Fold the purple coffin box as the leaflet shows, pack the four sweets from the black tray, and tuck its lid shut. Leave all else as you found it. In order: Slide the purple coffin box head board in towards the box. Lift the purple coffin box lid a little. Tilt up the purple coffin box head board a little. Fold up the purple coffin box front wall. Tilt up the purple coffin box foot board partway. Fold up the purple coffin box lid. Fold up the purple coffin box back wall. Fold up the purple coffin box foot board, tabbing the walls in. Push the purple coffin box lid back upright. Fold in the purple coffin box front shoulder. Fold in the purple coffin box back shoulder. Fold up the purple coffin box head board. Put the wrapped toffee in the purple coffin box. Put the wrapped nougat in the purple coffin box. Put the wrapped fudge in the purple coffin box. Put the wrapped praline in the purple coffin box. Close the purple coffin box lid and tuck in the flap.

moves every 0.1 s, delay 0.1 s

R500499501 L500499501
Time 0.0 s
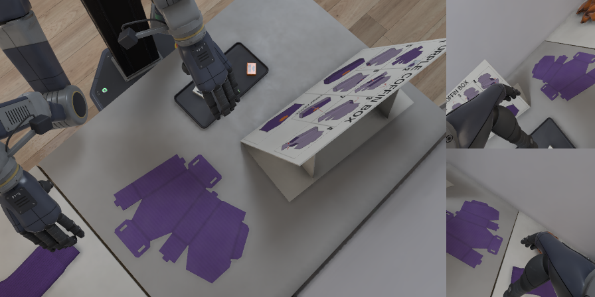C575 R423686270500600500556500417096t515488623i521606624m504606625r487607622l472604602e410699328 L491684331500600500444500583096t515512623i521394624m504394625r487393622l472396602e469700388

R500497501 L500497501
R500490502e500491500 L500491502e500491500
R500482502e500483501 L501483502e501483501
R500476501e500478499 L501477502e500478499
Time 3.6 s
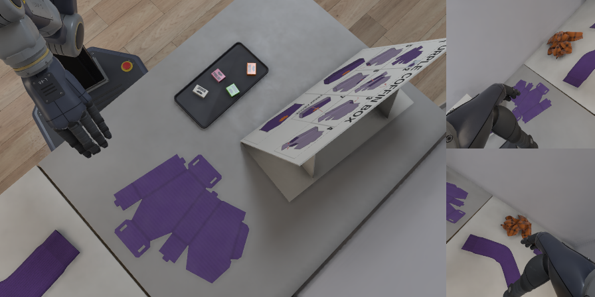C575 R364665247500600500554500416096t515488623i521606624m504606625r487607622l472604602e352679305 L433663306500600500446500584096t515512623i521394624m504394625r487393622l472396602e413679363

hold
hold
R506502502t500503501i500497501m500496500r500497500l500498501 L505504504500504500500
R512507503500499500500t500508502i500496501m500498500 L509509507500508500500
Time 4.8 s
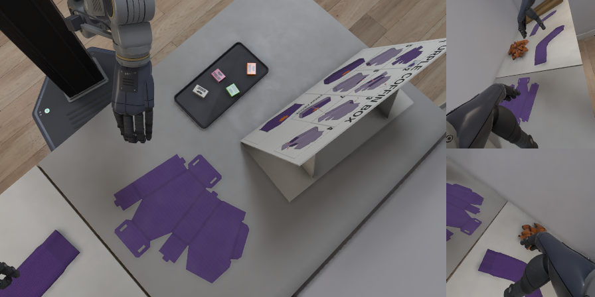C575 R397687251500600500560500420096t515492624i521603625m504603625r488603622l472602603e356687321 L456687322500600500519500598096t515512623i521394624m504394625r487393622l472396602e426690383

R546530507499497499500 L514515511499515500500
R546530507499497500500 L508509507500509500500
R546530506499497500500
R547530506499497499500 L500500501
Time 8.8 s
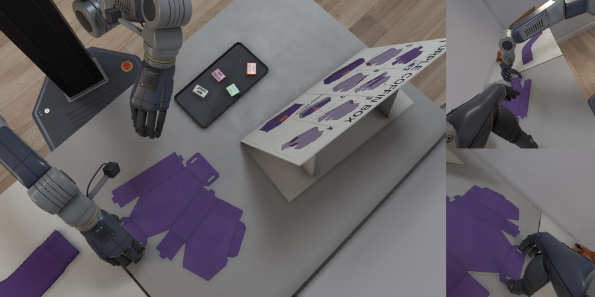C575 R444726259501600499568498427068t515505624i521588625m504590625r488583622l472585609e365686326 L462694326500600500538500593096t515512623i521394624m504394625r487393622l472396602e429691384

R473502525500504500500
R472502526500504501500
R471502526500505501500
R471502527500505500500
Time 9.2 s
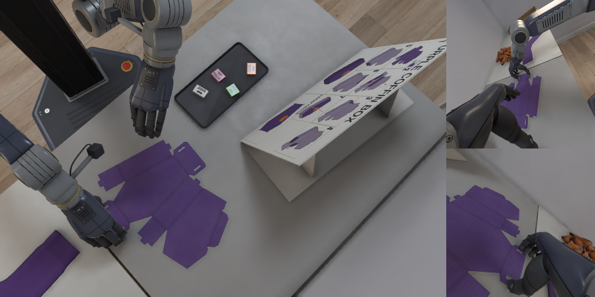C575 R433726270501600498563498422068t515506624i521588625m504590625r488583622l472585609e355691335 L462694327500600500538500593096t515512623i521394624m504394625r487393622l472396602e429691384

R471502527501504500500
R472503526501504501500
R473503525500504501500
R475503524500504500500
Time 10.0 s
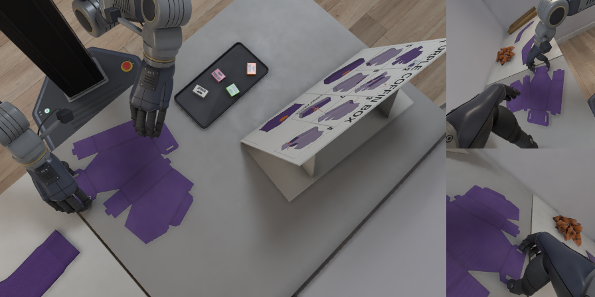C575 R413726288501600498554498416068t515506624i521588625m504591625r488583622l472585609e335694352 L462694327500600500538500593096t515512623i521394624m504394625r487393622l472396602e429691384

R497502503
hold
hold
R499499501
hold
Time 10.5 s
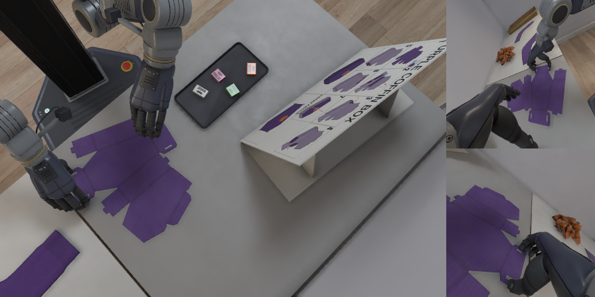C575 R412726289501600498554498416068t515506624i521588625m504591625r488583622l472585609e333694353 L462694326500600500538500593096t515512623i521394624m504394625r487393622l472396602e429691384

R500500500
hold
hold
L499500500500501500500
Rt501504501i500499501m500498500r500502500l500502500 L499503498499503499500
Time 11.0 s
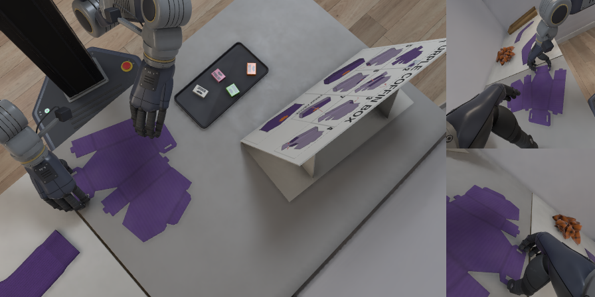C575 R412726289501600498554498416068t515505624i521587625m504590625r488583622l472585609e333694353 L462694326500600500538500592096t515512623i521394624m504394625r487393622l472396602e429691384

Rt500499501i500503501m500502500r500506500l500506499 L498507494498506498500
R499498501t500494500i500507500m500505500r500511500l500508498 L495513488496511496500
R498495501t500492500i500508499m500506500r500511500l500509497 L494520482493516494500
R500489501500500500500t500492499 L493525478492520493500
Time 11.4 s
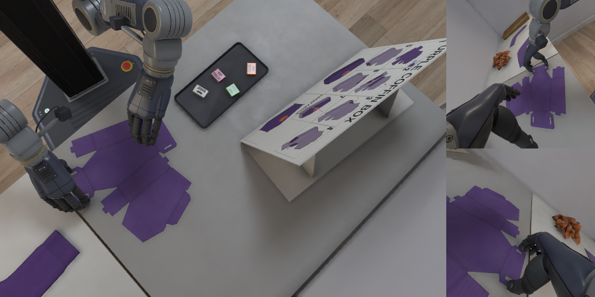C575 R412726289501600498554498416075t515503625i521592626m504593625r488591622l472592608e333694353 L461698322504600495550502586096t515512623i521394624m504394625r487393622l472396602e429691385

R504482498t500496500i500503500 L493527477491522492500
R517480491501500501500 L494524480492520493500
R529482483503501502500 L495519484493515495500
R538484478503502502500 L497512488495510496500
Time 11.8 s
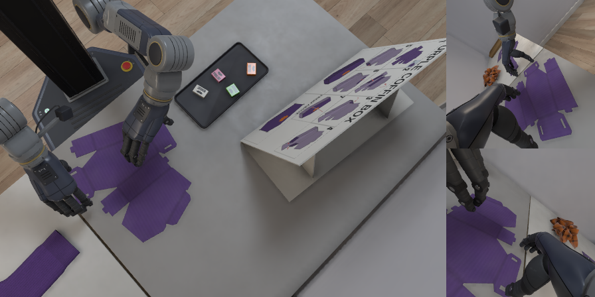C575 R417719286500600500553500415084t515497624i521596626m504596625r488596622l472597606e338694349 L458709312511598481574505567096t515512623i521394624m504394625r487393622l472396602e429692387

R541486477503502502500 L498507494497506498500
R536488480503501501500 L499503498499503499500
R529489484502501501500
R519492489
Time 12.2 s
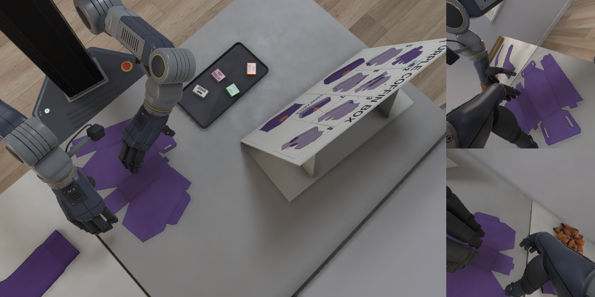C575 R434713276497600505551506414084t515497624i521596626m504596625r488596622l472597606e358690335 L458712309512597477580505560096t515512623i521394624m504394625r487393622l472396602e429691386

R511495494500501500500
R504498498
L499499501
R499500500
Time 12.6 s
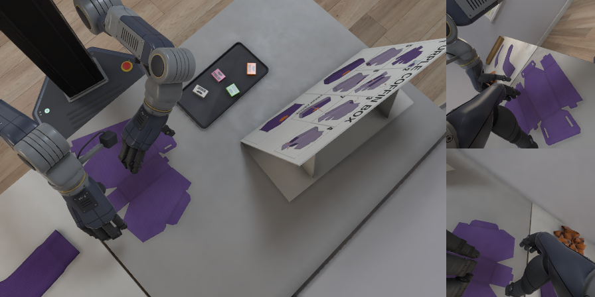C575 R438711274496600506550507414084t515497624i521596626m504596625r488596622l472597606e364687330 L458712309512597477580505560096t515512623i521394624m504394625r487393622l472396602e429691386

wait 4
R500500501
hold
hold
hold
Lt505497501i500497499m500499500
Lt534476502i501487494m500492499r500497499
Lt557446489i503478488m500478495r499488496l498496497
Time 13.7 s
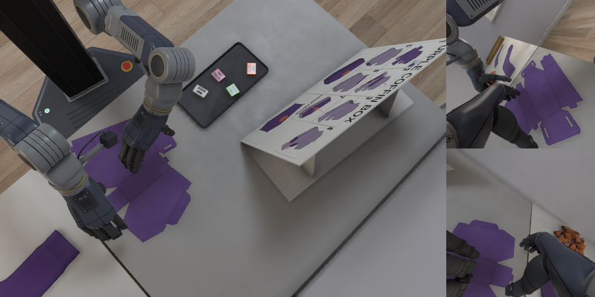C575 R439712274496600506550507414084t515497624i521596626m504596625r488596622l472597606e364687330 L458712309512597477580505560096t516512623i521394624m504394625r487393622l472396602e429691386

Lt554420469i505468477m500465486r497475488l494493495
Lt517411453i505474479m500468483r496472484l491487489
Lt486432460m500479486r496480486l490484486
Li501494494m500489491r498489491l493488489
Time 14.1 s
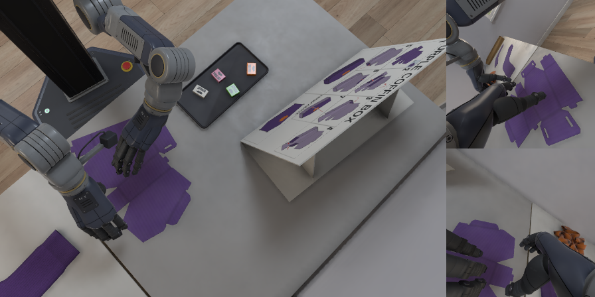C575 R439712274496600506550507414084t515497624i521596626m504596625r488596622l472597606e364687330 L458712309512597477580505560058t580435598i525364605m504360614r485370611l467391599e429691386

Lt487486492i500499499m501497497r499496496l497494494
Lt495501504i501504504m500520512r500508506l499499498
Lt493511513i502514512m501577516r503554519l502524514
Lt485518517i503522516m501605479r506595494l511566509
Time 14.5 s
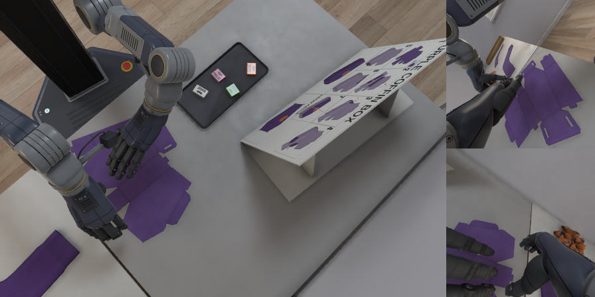C575 R439712274496600506550507414084t515497624i521596626m504596625r488596622l472597606e364687330 L458712309512597477580505560026t558398576i527360601m504355609r483361604l461380589e429691386

Lt477517514i502524515m501583444r507589454l517580476
Lt481511507r502551442l512556454
Lt489507502i500509504r500512461l508520459
Lt497503499i499505502m500499493r501500485l503501483
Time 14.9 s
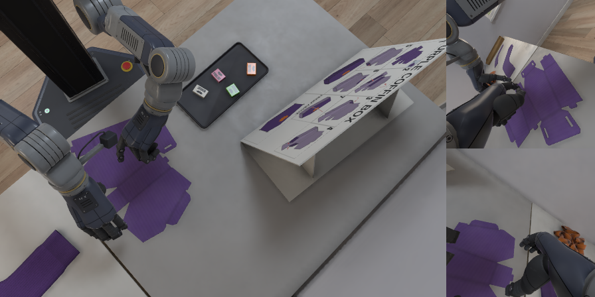C575 R439712274496600506550507414084t515497624i521596626m504596625r488596622l472597606e364687330 L458712309512597477580505560000t536417594i529386619m505460572r489463575l475462575e429691386

Lt500503500m500500498r501499494l501499495
Rm500499500 Lr501500498l501500498
Rt500498500i498503500m500486498r500493500l500499500 Lt500502501r500499498l501500498
Rt500495499i496506499m501461482r500466491l502480504 Ll500500498
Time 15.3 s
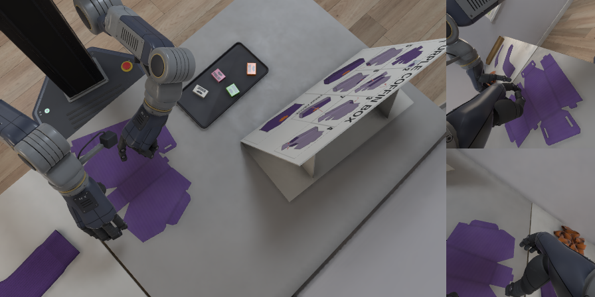C575 R439712274496600506550507414084t515497624i521596626m504596625r488596622l472597606e364687330 L458712309512597477580505560000t533421594i529390621m505460564r490463560l478463557e429691386

Rt501492499i495508498m501454463r502447468l506452493 Ll500500498
Rt501493499m502464458r502455451l507444467
Ri498504499m501484470r502477458l504464451 Ll500500499
Rr501495477
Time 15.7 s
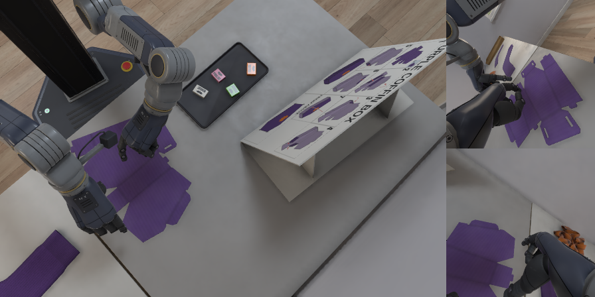C575 R439712274496600506550507414072t515489623i516604624m505548592r489545592l477550600e364687330 L458712309512597477580505560000t533422595i529390621m505460564r490462559l478463555e429691386

Rt500499500m500498493l500501485
Rm500500495l500501496
R501500500t500508501i500492502r500500496l501501498 L499502501
R505502498t500513502i500488502 L499506501
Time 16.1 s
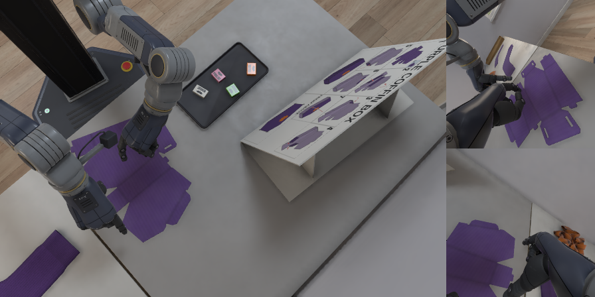C575 R439712274496600506550507414072t515488623i516606624m506543576r490540570l478538562e364687330 L458712309512597477580505560000t533422595i529390621m505460564r490462559l478463555e429691386

R512507495t500515501i500488501 L499512501
R519512491i500488495 L500519500
R525514488i500489490 L500519500
R530517486t499501497i500487483 L499514501
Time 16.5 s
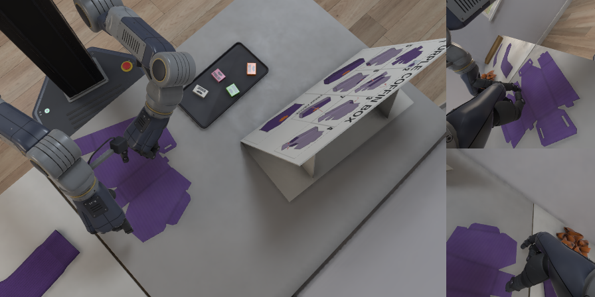C575 R444715271496600506550507414049t516504626i516591625m506544574r490540566l479539560e368685328 L458718309512597477580505560000t533422595i529390621m505460564r490462559l478463555e429692388

R529516486t500505493 L499508501
R524513488t501511485i500497493 L499503501
R517509492t501510484i500499498
R510506496t500508493i500497498
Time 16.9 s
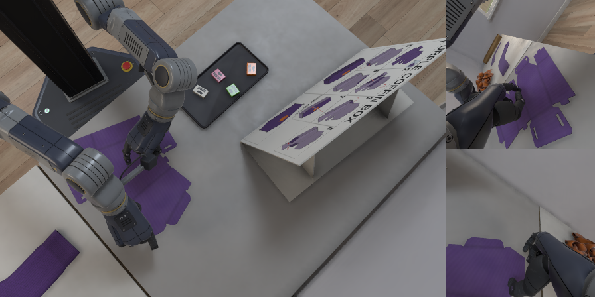C575 R457722265495600506550508414036t516510618i516578608m506544574r490540566l479539560e377678323 L458722309512597477580505560000t533422595i529390621m505460564r490462559l478463555e428692390

R505503498t500507504i502489496m500500497r500501498l500500498
Rt500499500i500500499m501500500r500501500l500499500
Rt499502497i500498500m500500499r500500499l500500499
Rt500498493i499506502m500500502r500500501l500500501
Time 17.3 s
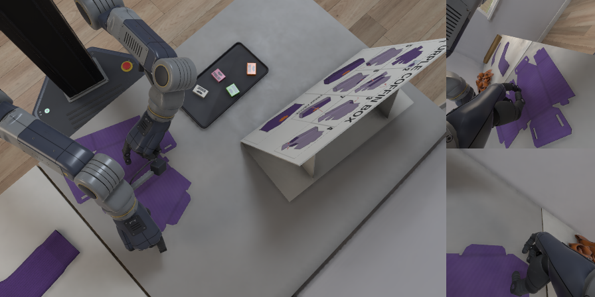C575 R460724263496600506550507414024t516519613i517571606m506544573r490540565l479539559e379676321 L458722309512597477580505560000t533422595i529390621m505460564r490462559l478463555e428692390

Rm500500501
R499500500t500498498 L500501500
R499502500 L500504500
R499504500 L500508500499500500500
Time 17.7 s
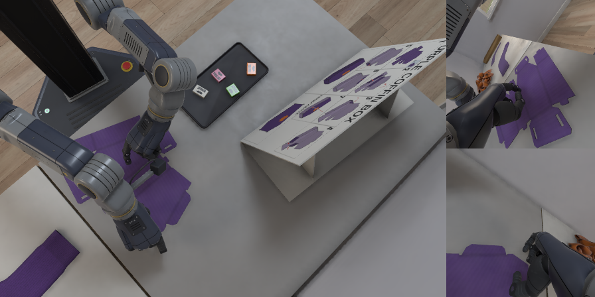C575 R460724263496600506550507414028t516517607i516577608m506543574r490540566l479539560e379676321 L458723309512597477580505560000t533422595i529390621m505460564r490462559l478463555e428692390

R499506501 L500513501
R499506501500500499500 L500514501
R499505501 L501511502
R498503500 L501510502
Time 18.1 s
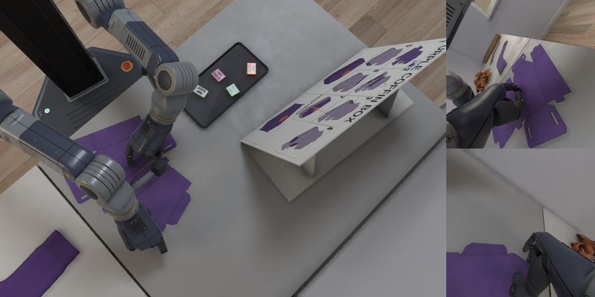C575 R460727263497600506550507414029t516516607i516577608m506543574r490540566l479539560e379676322 L458727309512596476580505560000t533422595i528390621m505460564r490462559l478463555e428693391

L501511502i501502501
L501511501
L500511500i502503502
Li502505502
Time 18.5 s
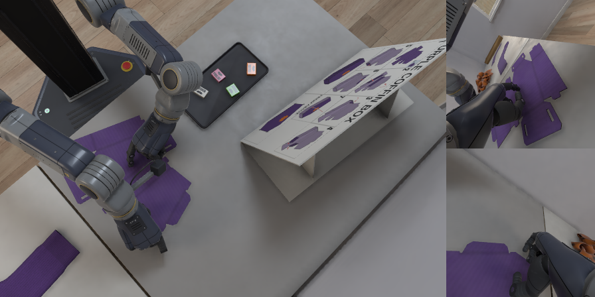C575 R459728264497600506550506414029t516516607i516577608m506543574r490540566l479539560e379676322 L459729309509596474580509560000t533422595i528385619m505460564r490462559l478463555e428693391

hold
L498508501i503509504
Li502512505
Li503513506
R499502500
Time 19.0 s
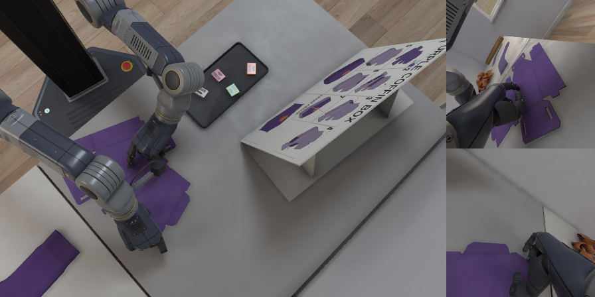C575 R459728263497600506550506414029t516516607i516577608m506543574r490540566l479539560e379676322 L459729309508596473580510560000t533422595i528383618m505460564r490462559l478463555e428693391

R497505499 Li503512505
R497507499 Li503513505
R498507499 Li503513505
R498505501 Li503514505
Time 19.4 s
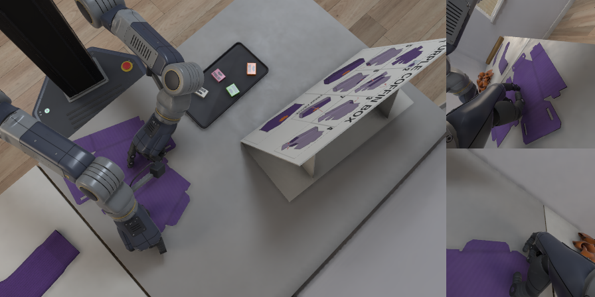C575 R459730263497600506550507414029t516516607i516577608m506543574r490540566l479539560e378677322 L459729309508596473579510560000t533422595i529384619m505460564r490462559l478463555e428693391

R497503504 Li502515505
R496502506 Li502515505
R496502506 Li502516505
R496502505i500500501 Li502517505
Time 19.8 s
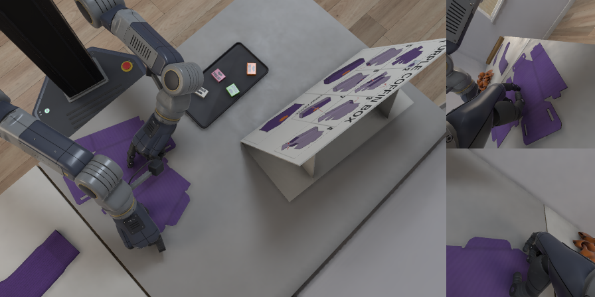C575 R458731264497600505550506414029t516516607i516577607m506543574r490540566l479539560e377678323 L459729309508596473579510560000t533422595i529385620m505460564r490462559l478463555e428693391

R497502505 Li502518505
R497500504 Li502519505
R497496503 Li502521505
R497490502
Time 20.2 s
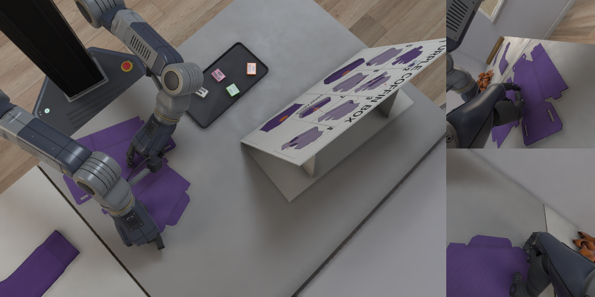C575 R457730266497600505550506414031t516516607i516581608m506543574r490540566l479539560e376679324 L459729308508596473579510560000t533422595i529386619m505460564r490462559l478463555e428693391

R498486502i500495499
R497482503i500494499 Li501519505
R495479505 Li501520506
R493477508i500493498
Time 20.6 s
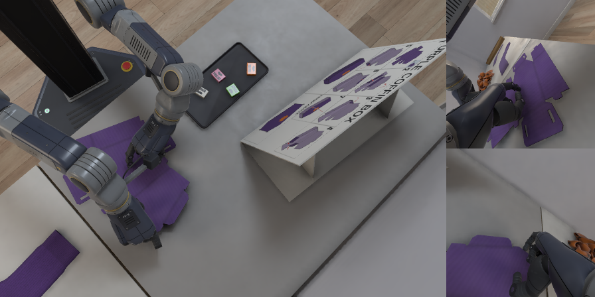C575 R457723266497600505550506414031t516516607i516581609m506543574r490540566l479539560e376679324 L459729308508596473579511560000t533422595i529387619m505460564r490462559l478463555e428693391

R491477511 Li501521506
R489478513i501492498 Li500522506
R487480515i501492498 Li500523506
R490485511i501492498
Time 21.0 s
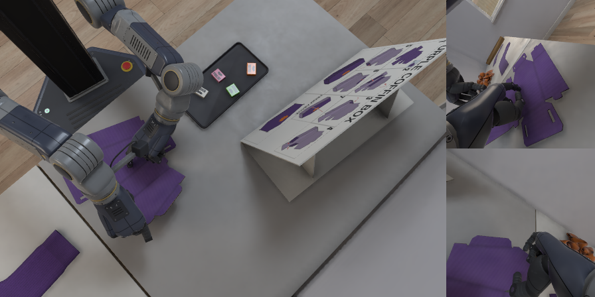C575 R453712270498600505550506414029t516516607i516578607m506543574r490540566l479539560e374681325 L459729308508596473579511560000t533422595i529387620m505460564r490462559l478463555e428693391

R497493503 Li500524506
R501498494501497501500
R500499488500494500500i500499500 Li500525506
R489499487499486499500 Li500525507
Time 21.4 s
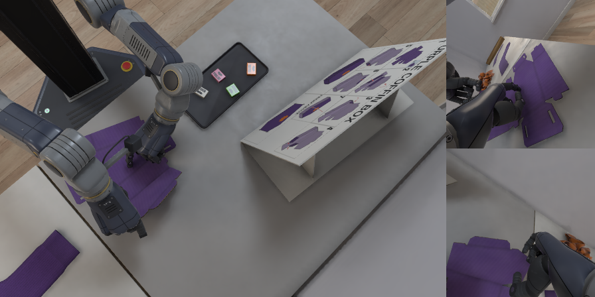C575 R451709270497600506553507415026t516516607i517572606m506543574r490540566l479539560e374681325 L458729308508596473579511560000t533422595i529387620m505460564r490462559l478463555e428693391

R475499491499476498500i499504501
R466500494498471497500i499505501 Li500527507
R464501496498469497500i499504501 Li500526506
R466503500498468498500 Li500525506
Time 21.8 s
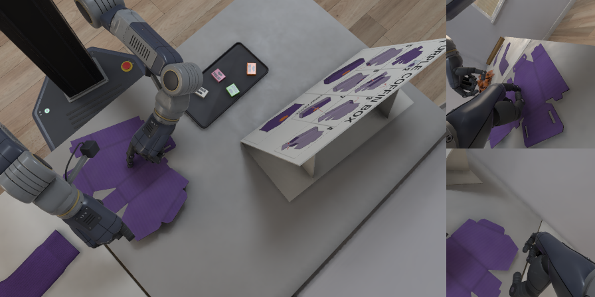C575 R440709266499600502580503440028t516516607i516576607m506543574r490540566l479539560e365685325 L458728308508596473579511560000t533422595i529389621m505460564r490462559l478463555e428693391

R469506505499468498500
R471508511499468498500
R474510517499468497500
R477513522500468497500
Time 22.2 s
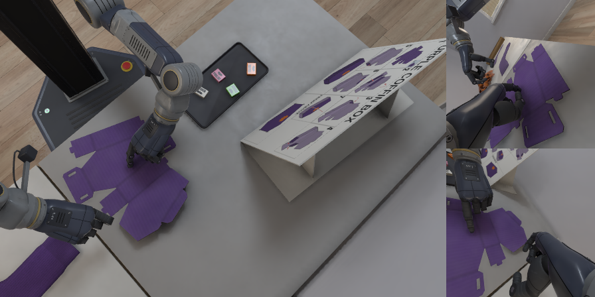C575 R426712269502600500599498485029t516516607i516577607m506543574r490540566l479539560e355688326 L458728308508596473580511560000t533422595i529389621m505460564r490462559l478463555e428693391

R478515526501468498500 Li500525505
R480516527501469499500
R481517526501470498500
R485518521500476498500 Li499526505
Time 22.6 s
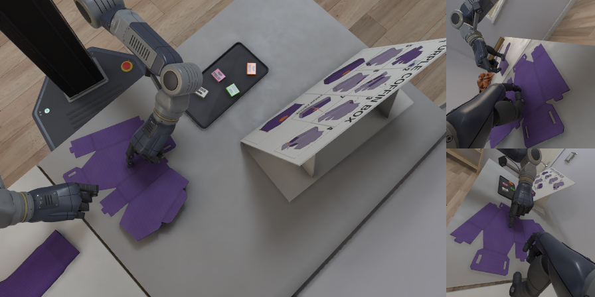C575 R417719280506600502594494532029t516516607i516577607m506543574r490540566l479539560e350690328 L458728308508596473580511560000t533422595i529389621m505460564r490462559l478463555e428693391

R491520513500486500500 Li499527505
R497518506501493501500
R500512502
R501506500
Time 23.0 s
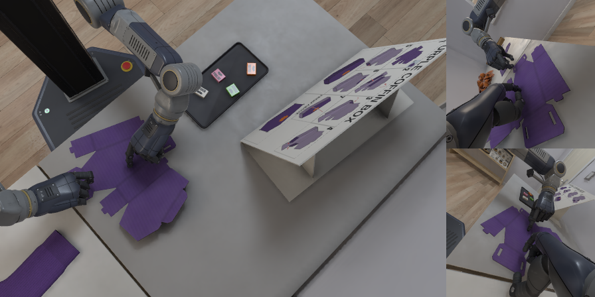C575 R413726285506600504586493550029t516516607i516577607m506543574r490540566l479539560e349691329 L458728308507596473580511560000t533422595i529390621m505460564r490462559l478463555e428693391

R500503500
hold
hold
Li499527504
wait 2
R502500501
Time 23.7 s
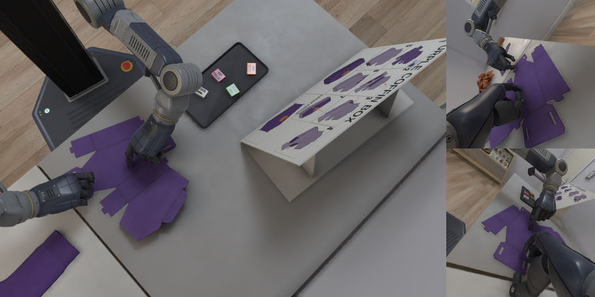C575 R413728285506600504586493550029t516516607i516577607m506543574r490540566l479539560e349691329 L458728308507596473580511559000t533422595i529390621m505460564r490462559l478463555e428693391

Li499528505
hold
hold
R501504501 Li499529505
R501508501
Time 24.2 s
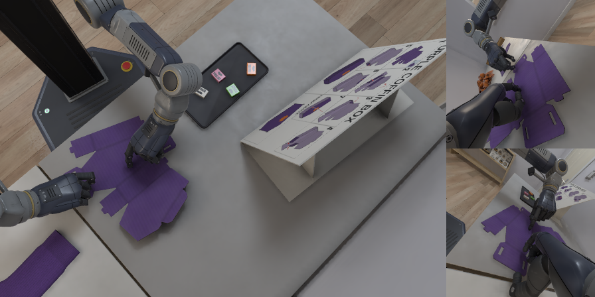C575 R413728285506600504586493550029t516516607i516577607m506543574r490540566l479539560e349691329 L458728308507596473580511559000t533422595i529390621m505460564r490462559l478463555e428693391

R501508502
R501506501
R503504502
R505503504 Li499529506
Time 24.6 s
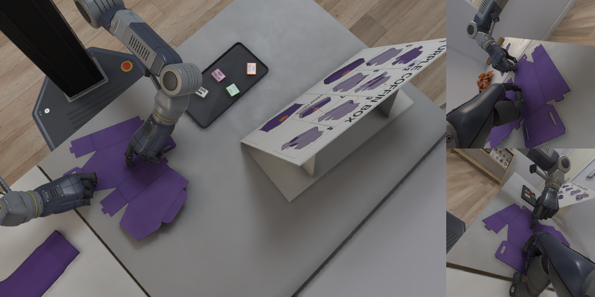C575 R413731285506600504586493550029t516517607i516577607m506543574r490540566l479539560e349691330 L458728308507596473580511559000t533422595i529390621m505460564r490462559l478463555e428693391

R506503505500500500500 Li499530506
R506503504 Li499529506
R505503504
R505503504
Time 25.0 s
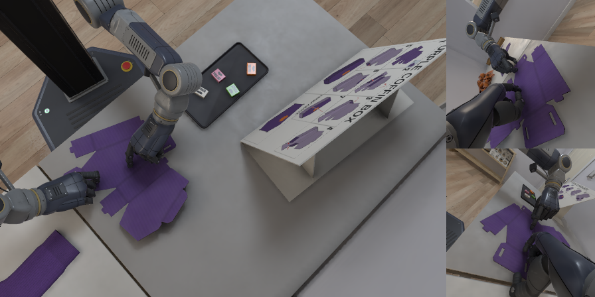C575 R415730286506600503586493550030t516516607i516577607m506543574r490540566l479539560e349691330 L458728308508596472580511560000t533422595i529391622m505460564r490462559l478463555e428693391

R504499504
R504495503t500502499 Li499527504
R504490503 Li499526504
R505487504t500503499
